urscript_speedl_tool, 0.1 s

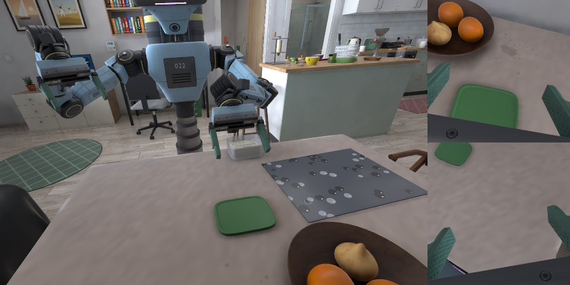R -374 125 534, 50 75 -44, -67 0 -75, 110. L 58 232 404, 14 54 -83, -99 0 -17, 110. Camera 421, -2 46 89, 100 5 0

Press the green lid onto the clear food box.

speedl(in_tool([0.001, 0.010, -0.006, 0.00, 0.00, 0.00]), a=5) # right
rq_move(0) # right
speedl(in_tool([-0.001, 0.004, 0.001, 0.00, 0.00, 0.00]), a=5) # left
rq_move(0) # left
